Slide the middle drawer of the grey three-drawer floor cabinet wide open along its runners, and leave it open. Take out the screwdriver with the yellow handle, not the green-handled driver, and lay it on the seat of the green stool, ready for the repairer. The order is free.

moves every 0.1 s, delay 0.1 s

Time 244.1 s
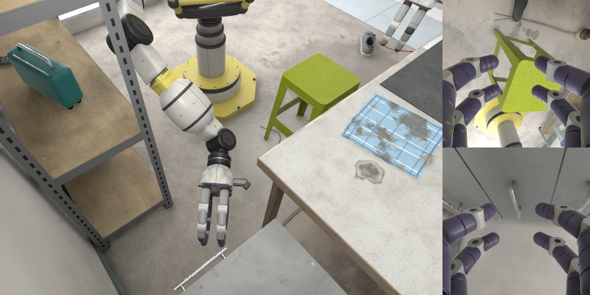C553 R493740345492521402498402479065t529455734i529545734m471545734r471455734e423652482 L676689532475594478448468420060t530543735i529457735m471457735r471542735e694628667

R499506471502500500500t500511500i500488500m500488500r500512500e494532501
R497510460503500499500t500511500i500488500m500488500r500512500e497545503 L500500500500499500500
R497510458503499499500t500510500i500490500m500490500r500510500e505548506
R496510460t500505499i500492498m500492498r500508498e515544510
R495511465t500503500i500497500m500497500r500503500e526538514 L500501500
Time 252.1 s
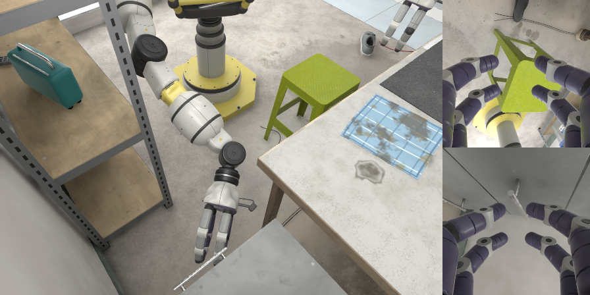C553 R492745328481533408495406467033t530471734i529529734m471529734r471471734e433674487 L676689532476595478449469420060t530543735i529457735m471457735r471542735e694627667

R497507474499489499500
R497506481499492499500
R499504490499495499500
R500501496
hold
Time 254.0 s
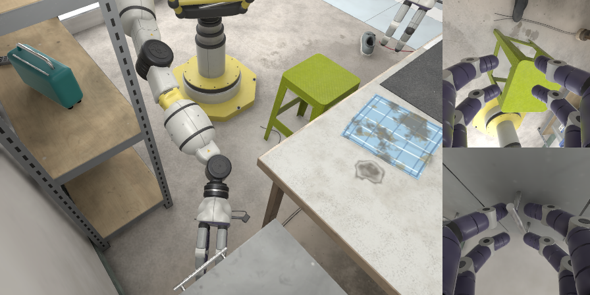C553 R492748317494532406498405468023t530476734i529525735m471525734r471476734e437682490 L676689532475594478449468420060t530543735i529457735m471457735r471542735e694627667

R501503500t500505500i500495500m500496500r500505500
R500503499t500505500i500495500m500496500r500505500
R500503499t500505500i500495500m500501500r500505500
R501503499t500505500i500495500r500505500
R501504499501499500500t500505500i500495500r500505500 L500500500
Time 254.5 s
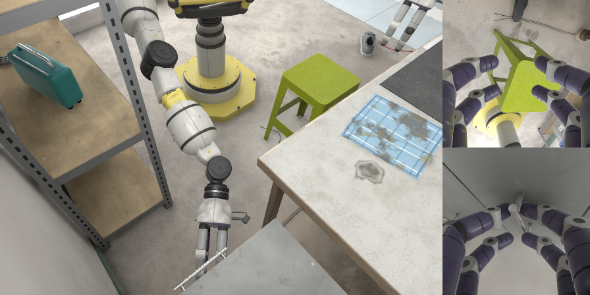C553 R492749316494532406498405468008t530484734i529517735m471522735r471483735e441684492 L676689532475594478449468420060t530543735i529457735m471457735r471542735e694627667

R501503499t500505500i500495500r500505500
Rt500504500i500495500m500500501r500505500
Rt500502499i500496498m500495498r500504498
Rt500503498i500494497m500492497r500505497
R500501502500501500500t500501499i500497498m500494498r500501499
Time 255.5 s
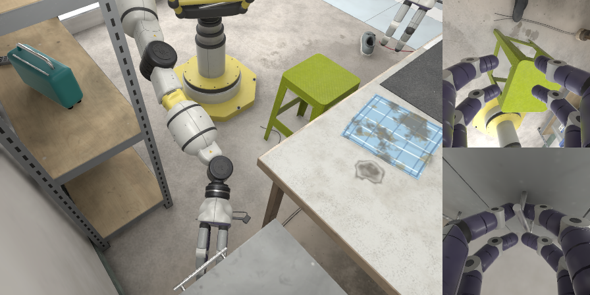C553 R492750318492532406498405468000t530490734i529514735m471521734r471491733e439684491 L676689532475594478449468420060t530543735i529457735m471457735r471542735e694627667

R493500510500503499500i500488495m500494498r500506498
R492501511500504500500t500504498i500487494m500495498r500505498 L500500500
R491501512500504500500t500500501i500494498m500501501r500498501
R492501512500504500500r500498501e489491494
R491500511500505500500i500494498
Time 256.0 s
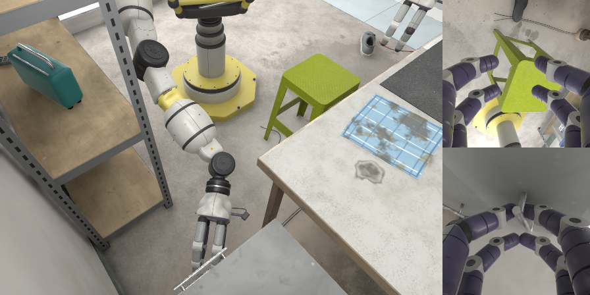C553 R488750323486532406495405469000t530492733i529514735m471517733r471494732e432680488 L676689532475594478449468420060t530543735i529457735m471457735r471542735e694627667

R492500511500505500500t500502499 L500500500
R493501510500504500500t500502499i500493497r500501500
R494500509500503500500
hold
hold
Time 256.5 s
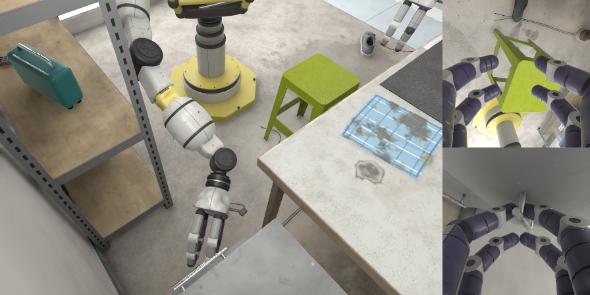C553 R484750329480531407493405470000t530491734i529514735m471518733r471493733e428677486 L676689532475594478449468420060t530543735i529457735m471457735r471542735e694627667

Rm500499499
R500500501500501500500t500501499i500494498m500499500
hold
hold
R497500506500502501500
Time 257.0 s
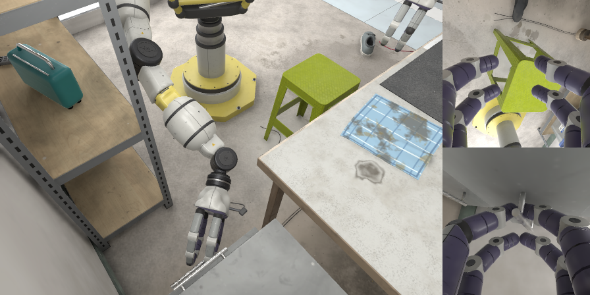C553 R484750329478531408493405470000t530491734i529513735m471518733r471493733e428678487 L676689532475594478449468420060t530543735i529457735m471457735r471542735e694627667

R492500513500505501500
R486501522499507500500
R482501528499509500500e484492496 L500500500
R479501532499510501500e485491496
R477500534499510501500t500502500i500493497e485493496
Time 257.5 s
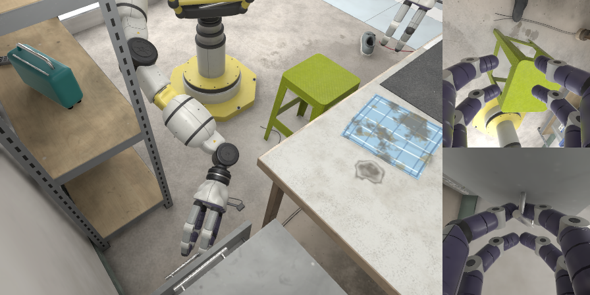C553 R478750338470530410490405471000t530491734i529514736m471518734r471493733e423675485 L676689532475594478449468420060t530543735i529457735m471457735r471542735e694627667

R475501536499511501500e485495497
R476500535499511501500e487497498
R477501534500511501500t500502499e492499498
R477501534500512501500e494500499
R476501536499512501500e496502499
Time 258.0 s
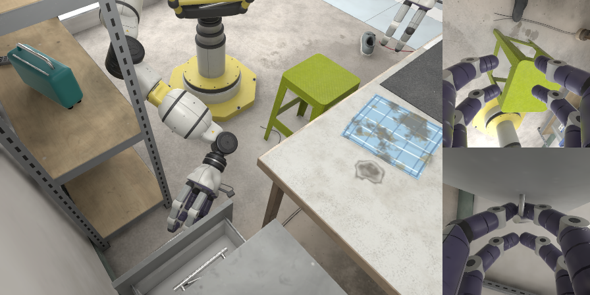C553 R465750356456529415487404475000t530491734i529514736m471518734r471493733e413672482 L676689532475594478449468420060t530543735i529457735m471457735r471542735e694627667

R476501536499512502500e495503500
R477499535499512502500e495503501
R476499535499512502500e496504500
R476499535499512502500e496504500
R477499535499512502500e496504501
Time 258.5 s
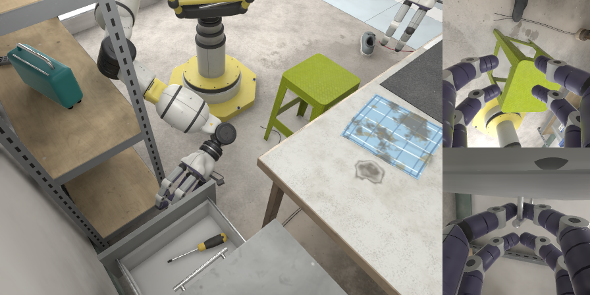C553 R452750376441527424484404479000t530491734i529513736m471518734r471493733e406671482 L676689532475594478449468420060t530543735i529457735m471457735r471542735e694627667

R477498535499512501500e495504501
R478497533499511501500e494505501
R480499528500509502500e493504500
R482499523500506502500t500505498i500489495m500494498r500505498
R487499516t500514494i500477489m500482492r500517492
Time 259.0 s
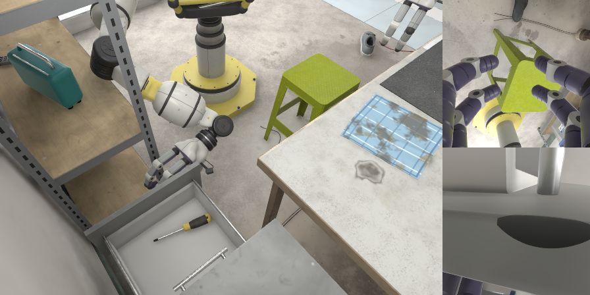C553 R439748394430525433482403483000t530491734i529513735m471518734r471493733e399672482 L676689532475594478449468420060t530543735i529457735m471457735r471542735e694627667

R491499511499503501500t500522489i500465482m500471486r500528485
R495500506t500522489i500466482
R499500502
Ri500466482
hold
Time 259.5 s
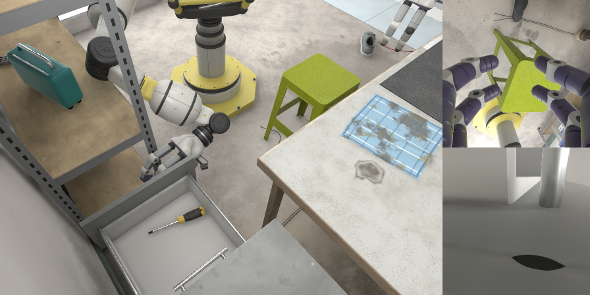C553 R435748400428524435483403484000t530492734i529511735m471515732r471496732e396673482 L676689532475594478449468420060t530543735i529457735m471457735r471542735e694627667

Ri500467483
R501499501t500508494i500482489m500486492r500511492
R501498501t500487499i500510497m500509499r500483500
R502497501t500477500i500529500m500526502r500469502
R503497502t500466503i500536503m500527504
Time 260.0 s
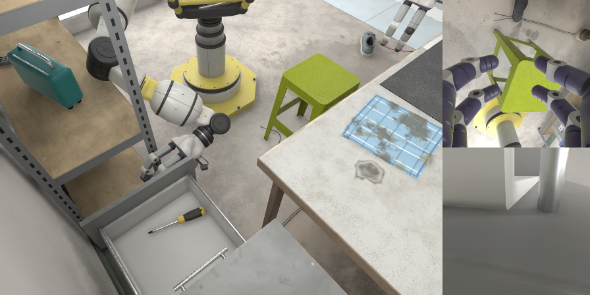C553 R435748399427524436483403484000t530486732i529512731m471517731r471489730e396673482 L676689532475594478449468420060t530543735i529457735m471457735r471542735e694627667

R502497502t500476502m500520503r500475503 L500500500
R501498501t500488501i500510501
R501498501t500498500i500502500r500492501e502495500
R503498502e505492499 L500500500
R510496508e514483498
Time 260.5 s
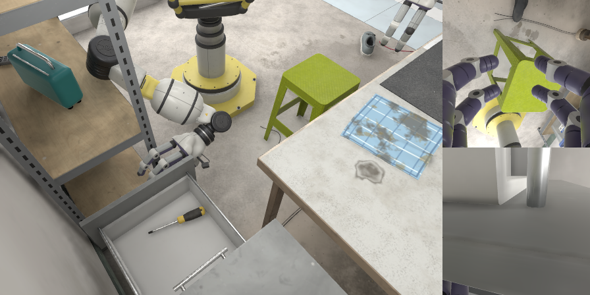C553 R436746400427523435483403484061t530457735i529543735m471542735r471458735e396671481 L676689532475594478449468420060t530543735i529457735m471457735r471542735e694627667

R519495517e526473497
R529488526501501499500e538463498
R536486533502501497500e542459500
R536482537505502493500e529463501
R531479538507503489500e511466501
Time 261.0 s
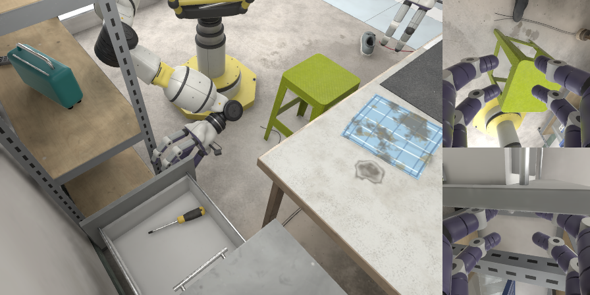C553 R449742413429525434481403484060t530457735i529543735m471543735r471458735e411656481 L676689532475594478449468420060t530543735i529457735m471457735r471542735e694627667

R528476533508504485500e502460502
R526476526508505483500e500456503
R525476518506506482500e501452505
R524476512505507482500e501456506
R524475503503509482500e497468505
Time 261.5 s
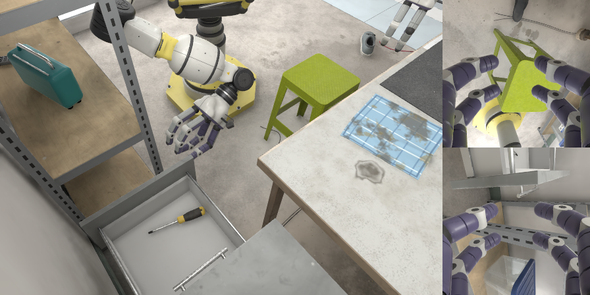C553 R464731428437551442454415476060t530457735i529543735m471543735r471457735e413634482 L676689532475594478449468420060t530543735i529457735m471457735r471542735e694627667

R523475497502509482500
R520478489500510482500
R517478484498511484500
R516479479497511485500
R515481476496511486500e500498500
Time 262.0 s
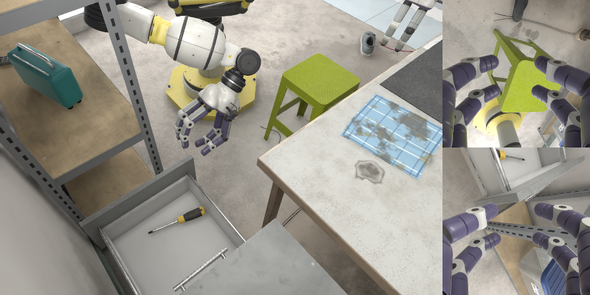C553 R476719424446570453426434487060t530457735i529543735m471543735r471457735e410625483 L676689532475594478449468420060t530543735i529457735m471457735r471542735e694627667

R512483474495512487500e502496501
R511484471494512488500
R509484469494512488500
R508486467494512488500
R505489466493513489500
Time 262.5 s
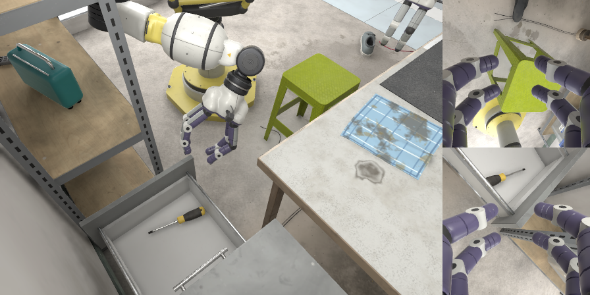C553 R482711409452578460413453512060t530457735i529543735m471543735r471457735e412626483 L676689532475594478449468420060t530543735i529457735m471457735r471542735e694627667

R504490466492513490500e510501501
R502492465492513491500
R500491465492513491500
R498494465492513491500e509522497
R497496465492514491500e509541496
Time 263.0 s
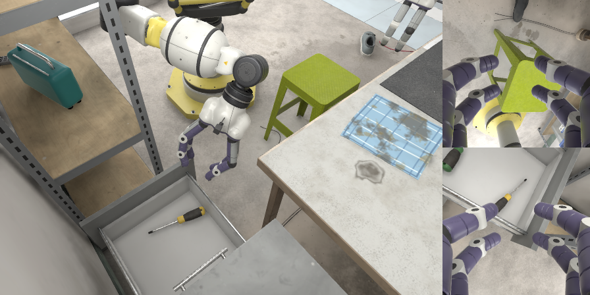C553 R483706391456583464413471540060t530457735i529543735m471543735r471457735e420629484 L676689532475594478449468420060t530543735i529457735m471457735r471542735e694627667

R493500465492515492500e512551498
R488503467492515493500e516547500
R486505470491515494500e517542503
R483508473491515495500e517536504
R480512478492514496500e513534504
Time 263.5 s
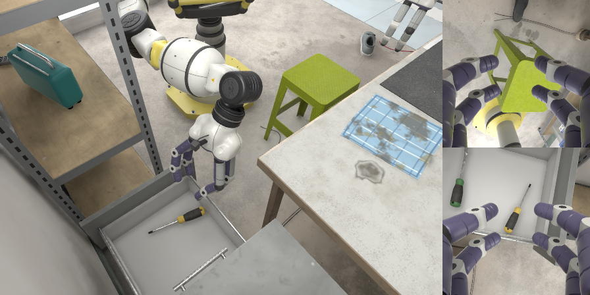C553 R479706374461587470426489566060t530457735i529543735m471543735r471457735e431650484 L676689532475594478449468420060t530543735i529457735m471457735r471542735e694627667

R479514484493512498500e509534504
R478519487494511498500e506535504
R479532491496509498500e503539505
R481544494497506499500e501542504
R488545496498503501500e500536505
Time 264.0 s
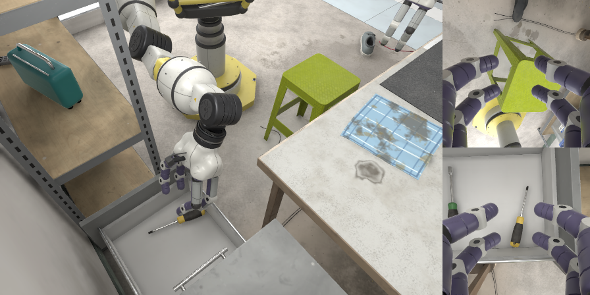C553 R468719368464590475441499581060t530457735i529543735m471543735r471457735e437664487 L676689532475594478449468420060t530543735i529457735m471457735r471542735e694627667

R495536497e501526504
R498526498e501518504
R499519499499500501500
R499510499
hold
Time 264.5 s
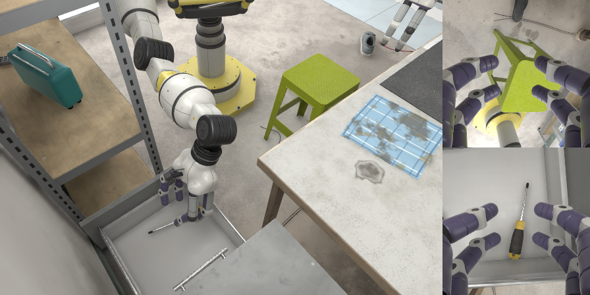C553 R465734367462589475443499582060t530457735i529543735m471543735r471457735e438675489 L676689532475594478449468420060t530543735i529457735m471457735r471542735e694627667

hold
hold
R500509500500499499500t500505500i500495500m500495500r500505500
R499520500
R498529499500499499500t500505500i500495500m500495500r500505500
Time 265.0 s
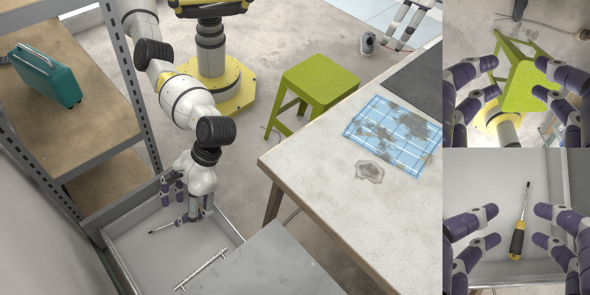C553 R466737367463589474442500582055t530460735i529541734m471541735r471460735e437676489 L676689532475594478449468420060t530543735i529457735m471457735r471542735e694627667

R498530498500499499500t500504500i500495500m500495500r500505500
R498528498t500503499i500496499m500496499r500504499
R499525499500500499500t500510497i500486496m500486496r500514496
R499519499t500503499i500496499m500496499r500505499
R499513499500500499500t500507498i500490497m500490497r500511497
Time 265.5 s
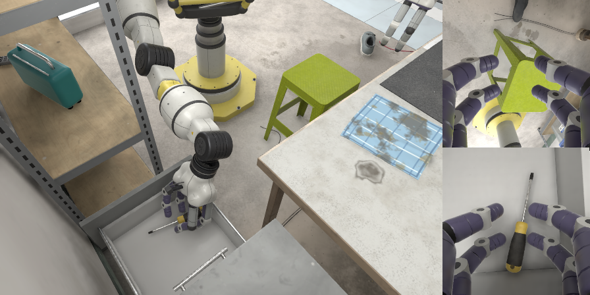C553 R464752366464590475442500581035t530469733i529530732m471529732r471471733e438682490 L676689532475594478449468420060t530543735i529457735m471457735r471542735e694627667

R500508500t500495502i500506502m500506502r500493502
R501503500i500506502m500507503r500493502
Ri500507503m500509504
Rm500503501
Rm500494501r500506501
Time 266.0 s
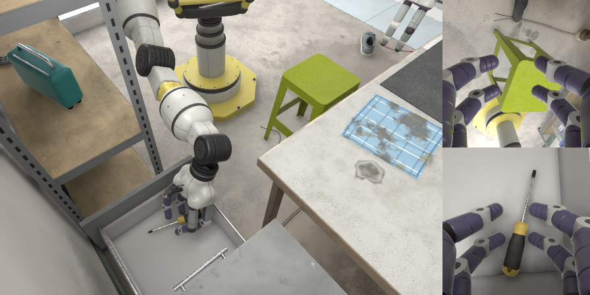C553 R464755366465590475442500581043t530466734i529534734m471535735r471466734e438683491 L676689532475594478449468420060t530543735i529457735m471457735r471542735e694627667

Rm500487496r500513496
Rm500487496r500513496
Rm500487496r500513496
Rm500487495r500513495
Rm500487495
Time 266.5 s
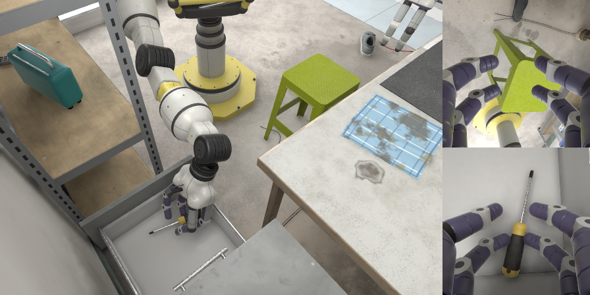C553 R464755366465590475442500581043t530465735i529534735m471525733r471477732e437683491 L676689532475594478449468420060t530543735i529457735m471457735r471542735e694627667

hold
hold
hold
hold
R499490500
R499479499500499501500
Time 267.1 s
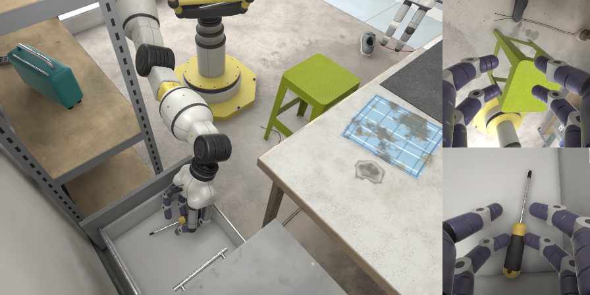C553 R464755366465590475442500581043t530465735i529534735m471525733r471477731e437683491 L676689532475594478449468420060t530543735i529457735m471457735r471542735e694627667

R498466498499499501500
R498459498499500502500
R497457498499500502500
R498457498500500502500
R497457498500500502500
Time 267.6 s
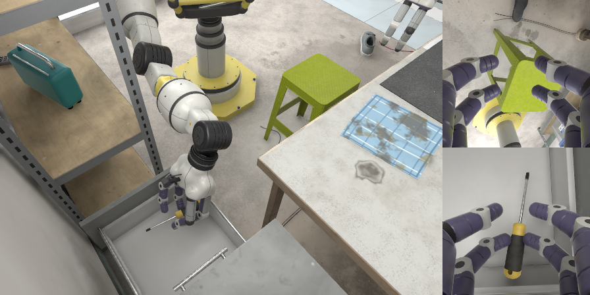C553 R463737365464589472441501580043t530465735i529534735m471525733r471478731e436679489 L676689532475594478449468420060t530543735i529457735m471457735r471542735e694627667

R498460499499500502500
R499466499499500502500
R499475499500501502500
R499485500
hold
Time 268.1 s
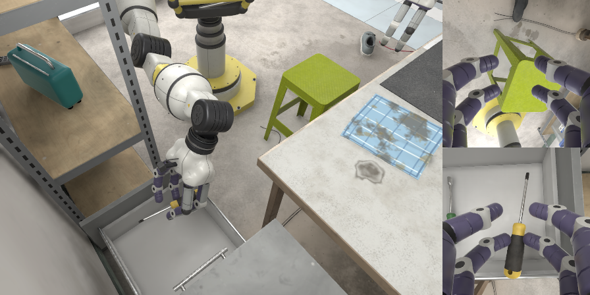C553 R462718364461588471441500580043t530465735i529534735m471525733r471478731e437669488 L676689532475594478449468420060t530543735i529457735m471457735r471542735e694627667

hold
hold
R511492509499496500500
R523485520499492500500
R532481528500489501500
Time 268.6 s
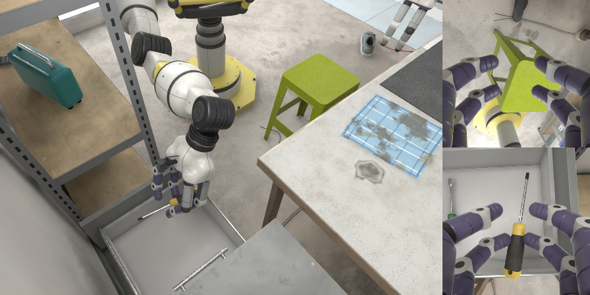C553 R464715365462588470439500579043t530465735i529534735m471525733r471478731e436671488 L676689532475594478449468420060t530543735i529457735m471457735r471542735e694627667

R535481531501487501500
R540482532501485501500e502516505
R542486531502485500500e505511505
R544492529502484500500e509510506
R546495528502482500500e511510506
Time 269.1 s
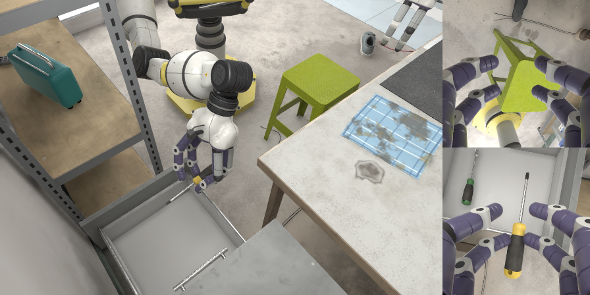C553 R484706381470586459421501561043t530465735i529534735m471525733r471478731e434685490 L676689532475594478449468420060t530543735i529457735m471457735r471542735e694627667

R547498527502481501500e511509507
R545499525502482501500e511508507
R546499525501482500500e511507506
R545499525501482499500
R546500525501481499500
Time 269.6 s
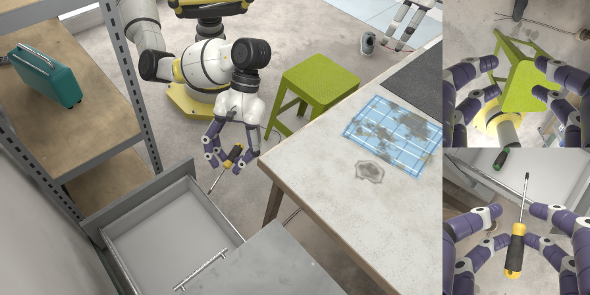C553 R508704394484586452405500531043t530465735i529534735m471524733r471478731e439691494 L676689532475594478449468420060t530543735i529457735m471457735r471542735e694627667

R545498524501481500500
R545499524501481500500e510502505
R546499525501480499500e509502505
R544499524501481499500e508501504
R544498525501481499500e502494499
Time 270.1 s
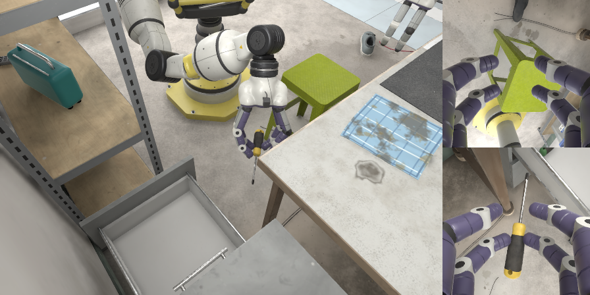C553 R536703409503586450400499492043t530465735i529534735m471524733r471478731e446693498 L676689532475594478449468420060t530543735i529457735m471457735r471542735e694627667

R542499528501480499500e495490494
R538498532501480499500e491492494
R532499539501480498500e486496493
R526501543501481498500e484500493
R522501547502480498500e488506497
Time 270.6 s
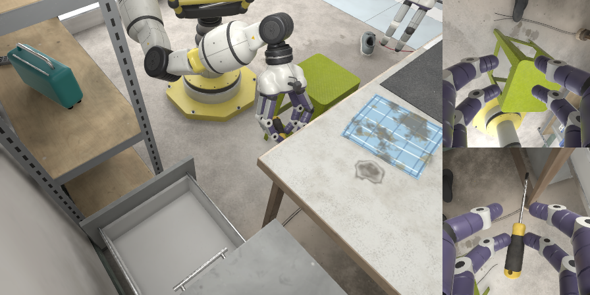C553 R557703426519586452409497459043t530465735i529534735m471524733r471478731e442690494 L676689532475594478449468420060t530543735i529457735m471457735r471542735e694627667

R521502550503480499500e494511502
R519502550503480499500e497510503
R519501550502481500500e492499497
R519502549502481500500e494496496
R520501549503481500500e500502500
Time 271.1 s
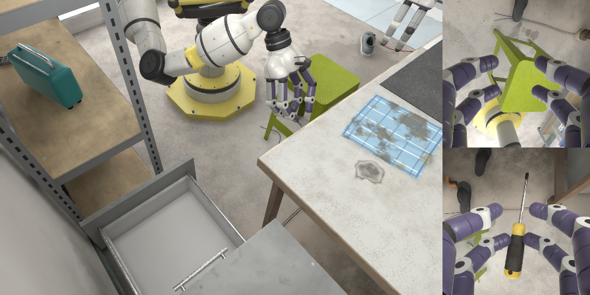C553 R568704451534586461427498432043t530465735i529534735m471524733r471478731e439692494 L676689532475594478449468420060t530543735i529457735m471457735r471542735e694627667

R520502550503480500500e505507504
R520502551502480500500e507507506
R520501550502481500500e509506506
R521501550502481500500e510505506
R521502550502481500500e511502505
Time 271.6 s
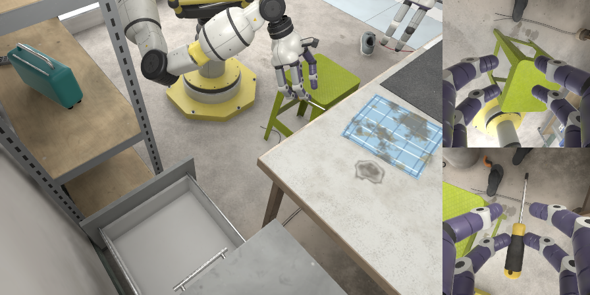C553 R579704478545586475454498411043t530465735i529534735m471524733r471478731e441694496 L676689532475594478449468420060t530543735i529457735m471457735r471542735e694627667

R521501551501481499500e505490498
R521503550501481500500e506488498
R523506548502482500500e513497505
R525512545502484499500e518507511
R526518541502486499500e518510513
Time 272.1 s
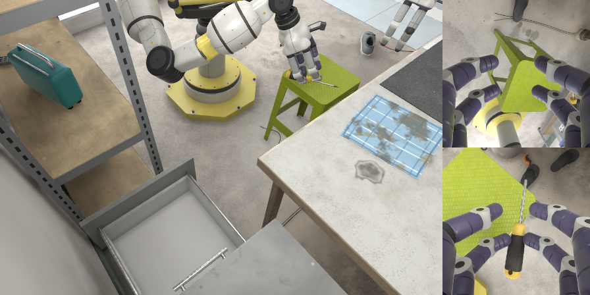C553 R591706505550586491486498401043t530465735i529534735m471524733r471478731e447691497 L676689532475594478449468420060t530543735i529457735m471457735r471542735e694627667

R526522534502490499500
R522520525501493499500
R517517519501495499500e507499503
R511512512500497499500e500489495
R505506506e498491495
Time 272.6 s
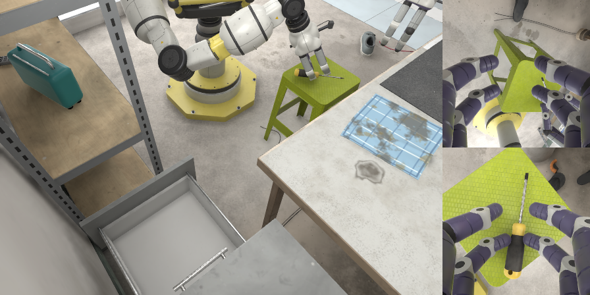C553 R603717522550587501503499400043t530465735i529534735m471524733r471478731e456694503 L676689532475594478449468420060t530543735i529457735m471457735r471542735e694627667

hold
R500499500
hold
R500500500501500500500
hold
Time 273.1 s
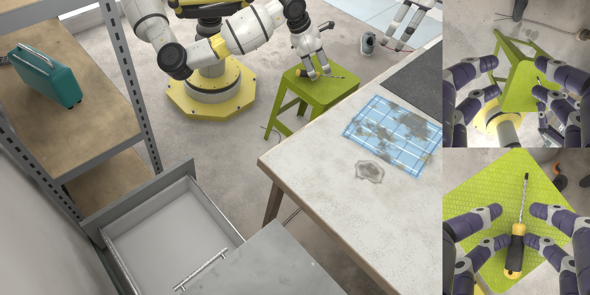C553 R605718524551586501505499400043t530465735i529534735m471524733r471478731e456691501 L676689532475594478449468420060t530543735i529457735m471457735r471542735e694627667

R501501500
R502502502e499495498
R502504503e498492496
R501504503e498492496
R501504503e498493496
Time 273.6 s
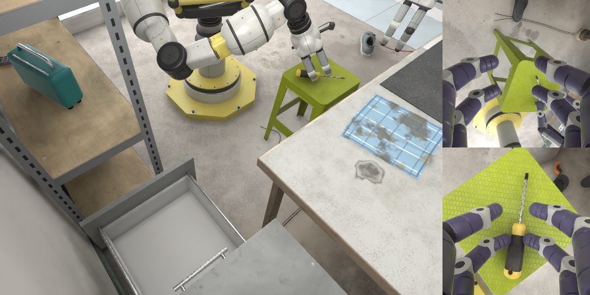C553 R605719524551586502504499400043t530465735i529534735m471524733r471478731e455690501 L676689532475594478449468420060t530543735i529457735m471457735r471542735e694627667

R502503503e499494497
R502504503e500498499
R502504502e500501501
R501504502
R501505501
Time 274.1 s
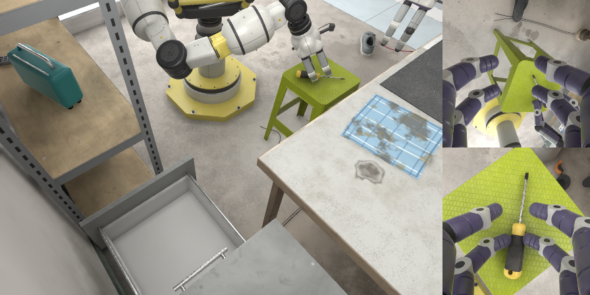C553 R606721526551586502504499400043t530465735i529534735m471524733r471478731e455688500 L676689532475594478449468420060t530543735i529457735m471457735r471542735e694627667

R500506500
R500500500
hold
hold
hold
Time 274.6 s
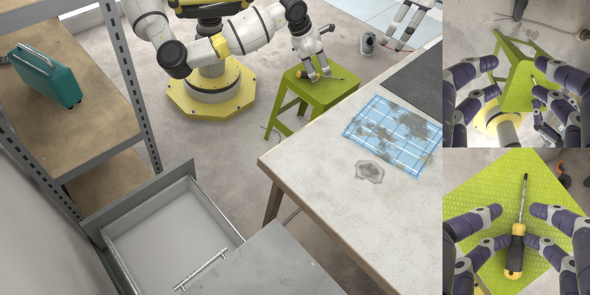C553 R607722526551586502504500400043t530465735i529534735m471525732r471478731e455688500 L676689532475594478449468420060t530543735i529457735m471457735r471542735e694627667

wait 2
Rm500490496r500509497
Rm500496499r500504499
Rt500499500i500501500m500501500r500499500
Rt500497500i500503500m500503500r500497500
Rt500495500i500505500m500504500r500495500
Rt500487500i500513500m500520501r500479502
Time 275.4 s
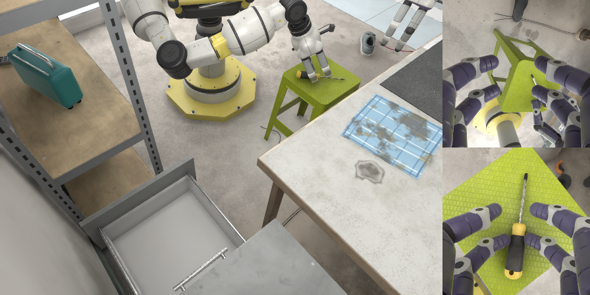C553 R607722526551586502504499400049t530462735i529537735m471528733r471475731e455688500 L676689532475594478449468420060t530543735i529457735m471457735r471542735e694627667

Rt500485500i500516500m500525501r500473503
R500499500m500520501
hold
Rr500496501
Rr500498501
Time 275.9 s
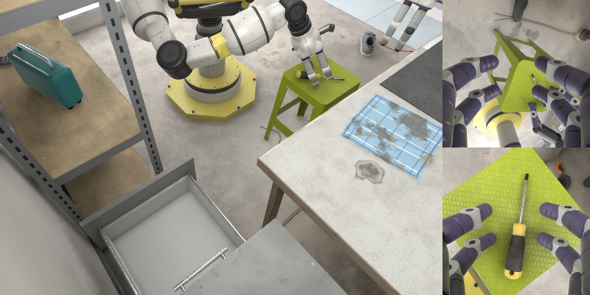C553 R607722526551586502504499400079t530447735i529553735m471552734r471448734e455688500 L676689532475594478449468420060t530543735i529457735m471457735r471542735e694627667

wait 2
R500494500
R500486500e500483494
R499473499e498466489
R497463498e499463490
R493455495e499469492
